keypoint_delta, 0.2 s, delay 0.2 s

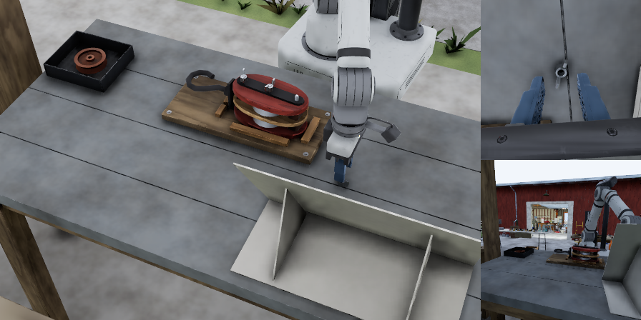R 174 1065 953, -1 100 0, -43 -1 -90, 35. Base. Camera 1932, -3 73 68, 100 4 0

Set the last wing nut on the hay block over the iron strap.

R500527499 B500500500
